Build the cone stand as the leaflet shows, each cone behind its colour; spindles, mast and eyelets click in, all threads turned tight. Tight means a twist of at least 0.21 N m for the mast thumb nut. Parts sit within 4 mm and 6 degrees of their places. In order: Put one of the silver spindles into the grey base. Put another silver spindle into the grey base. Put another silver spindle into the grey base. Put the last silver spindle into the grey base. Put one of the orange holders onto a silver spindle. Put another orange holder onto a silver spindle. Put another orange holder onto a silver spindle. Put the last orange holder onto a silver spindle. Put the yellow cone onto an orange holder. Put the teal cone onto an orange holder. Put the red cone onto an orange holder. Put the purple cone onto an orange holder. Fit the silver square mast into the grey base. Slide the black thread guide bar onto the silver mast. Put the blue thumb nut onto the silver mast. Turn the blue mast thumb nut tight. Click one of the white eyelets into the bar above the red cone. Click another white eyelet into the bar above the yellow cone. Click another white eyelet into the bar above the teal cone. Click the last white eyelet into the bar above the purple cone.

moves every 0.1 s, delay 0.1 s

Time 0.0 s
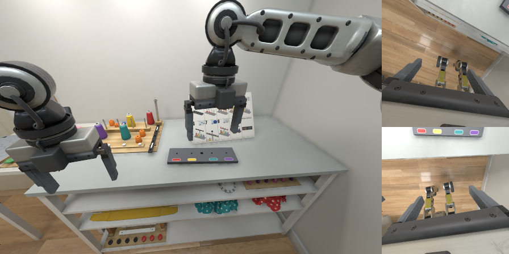C531 R518549319500600500596500528110e588505305 L444568297500600500596500528110e389519252 E484531

hold
R500497500 L500497500
R500491500e500491500 L500491500e500491500
R500482500e500482500 L500482500e500482500
R500476500e500477500 L500476500e500477500
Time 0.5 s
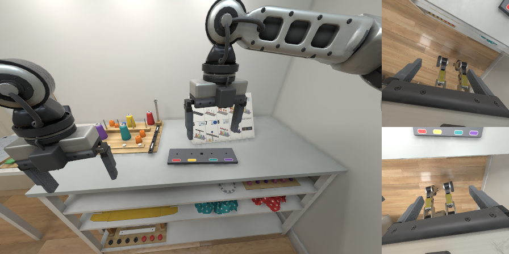C531 R518548319500600500596500528110e588506305 L444568297500600500596500528110e389520252 E484531

R500474500e499477500 L500474500e500477500
R500475500e499477500 L500475500e500477500
R500478500e500478500 L500477500e500477500
R500482500e501479500 L500482500e500479500
